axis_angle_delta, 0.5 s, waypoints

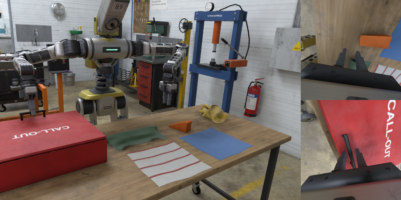R 246 -481 151, 34 0 -94, 94 0 34, 28. L 366 244 143, 0 0 -100, 100 0 0, 28. Base. Camera 1460 -673 573, -78 56 -28, 57 82 5

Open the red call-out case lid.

right position: 0.3 0.0 -0.8; rotation: -0.14 0.72 0.69 0.6; gripper: 1.8
left position: 0.0 0.1 0.0; rotation: -0.42 -0.90 -0.15 0.4
base: 0.0 0.0 0.0
